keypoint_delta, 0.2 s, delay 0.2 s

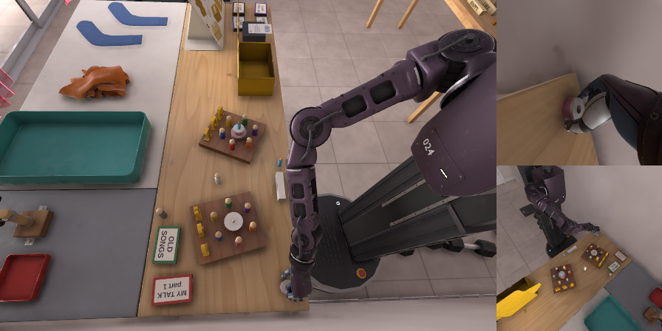R 148 756 11, -40 90 -17, 39 0 -92, 29, tips 13 10 104, 12 67 105, 5 36 62, -8 34 55, -18 33 50. Camera 775, 4 88 47, 100 -4 0

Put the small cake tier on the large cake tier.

R499501500505500492497500510t500507500i500492500m500500500r500499500l500500500
